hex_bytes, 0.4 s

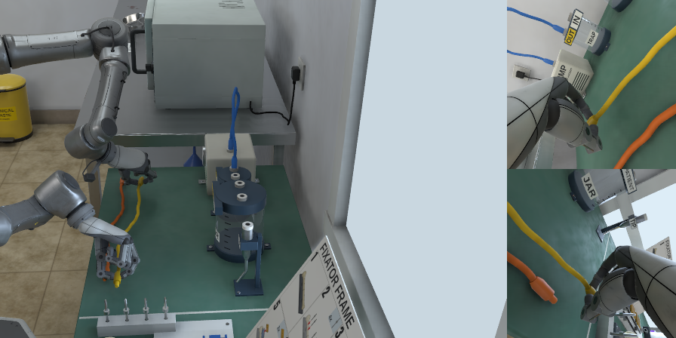R -273 879 1088, 11 87 -47, 99 -6 11, 1, tips 18 40 122, 19 65 123, 7 48 68, -11 47 60. L -291 877 1518, 6 87 49, -99 13 -10, 0, tips 18 -40 121, 18 -66 123, 7 -47 70, -11 -45 62. Base. Camera 919, 2 48 88, 100 -4 0

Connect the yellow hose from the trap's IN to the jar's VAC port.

7178C165D734A4A8D9FFF7F37B381C7EA8408288008008008007FF80E76F6EA64DA30A56662FFF80081A80D8017E68068007F37E78007E77F4800800800
